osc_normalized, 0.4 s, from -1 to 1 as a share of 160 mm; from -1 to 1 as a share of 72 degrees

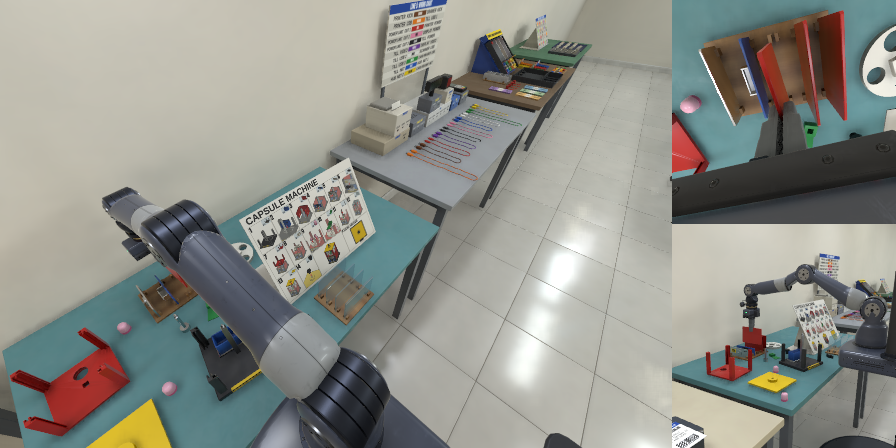R 719 49 908, 0 0 -100, 7 -100 0, 3. Base. Camera -3 92 1560, 47 -54 -70, -75 -66 0

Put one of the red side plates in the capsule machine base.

[-0.358, -0.023, 0.350, 0.003, -0.003, 0.228, 0.99, 0.000, 0.000, 0.000]
